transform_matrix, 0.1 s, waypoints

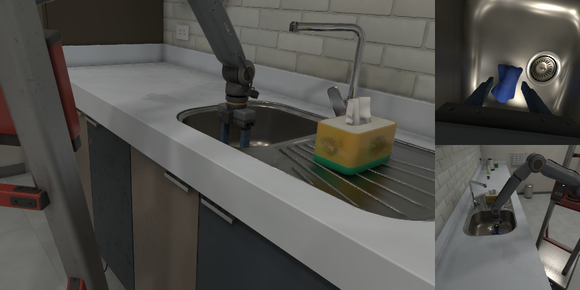R 527 -441 729, 0 -1 -100, -70 -72 1, 80. Camera -623 -524 1193, 93 11 -35, 13 -99 5
matrix: 0.718 -0.696 -0.004 0.527 -0.696 -0.718 -0.008 -0.441 0.003 0.009 -1.000 0.729; gripper: 0.080

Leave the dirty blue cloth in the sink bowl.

matrix: 0.711 -0.703 0.004 0.526 -0.703 -0.711 0.001 -0.431 0.002 -0.004 -1.000 0.809
